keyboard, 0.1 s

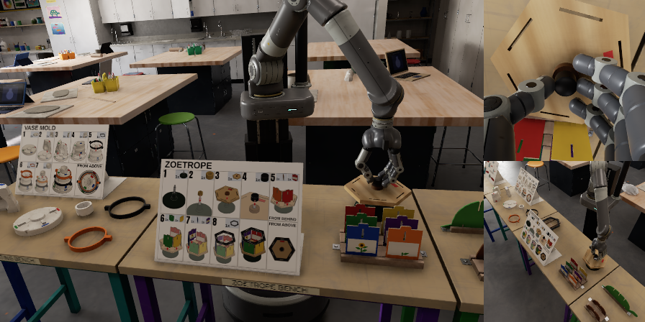R 405 544 1036, 0 100 0, 99 0 -13, 23, tips 0 -23 175, 30 18 177, 0 24 178, -30 18 177. Base. Camera 673, -3 40 91, 100 7 0

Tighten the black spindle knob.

> d1 e13 x15
